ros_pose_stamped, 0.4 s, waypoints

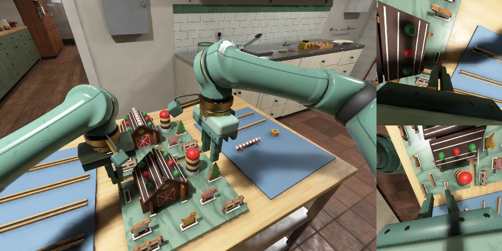R 440 -227 180, 1 0 -100, 100 -1 1, 29. L 525 -2 110, 0 1 -100, -4 100 1, 6. Base. Head -26 34. Camera 177 -39 477, 74 -36 -56, -44 -90 0
right_pose: {position: {x: 0.4401, y: -0.2275, z: 0.1796}, orientation: {x: 0.709, y: 0.705, z: 0.004, w: 0.001}}
right_gripper: {position: 0.0286}
left_pose: {position: {x: 0.5253, y: -0.0016, z: 0.1096}, orientation: {x: -0.020, y: 1.000, z: 0.006, w: 0.002}}
left_gripper: {position: 0.0062}
base: {forward: 0.0000, left: 0.0000, turn_left: 0.000}
head: {pan: -0.451, tilt: 0.599}

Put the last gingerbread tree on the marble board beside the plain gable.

right_pose: {position: {x: 0.4402, y: -0.2269, z: 0.1799}, orientation: {x: 0.709, y: 0.705, z: 0.004, w: 0.001}}
left_pose: {position: {x: 0.5242, y: -0.0126, z: 0.0863}, orientation: {x: -0.001, y: 1.000, z: 0.000, w: 0.004}}
left_gripper: {position: 0.0059}
base: {forward: 0.0001, left: -0.0002, turn_left: 0.000}
head: {pan: -0.449, tilt: 0.600}
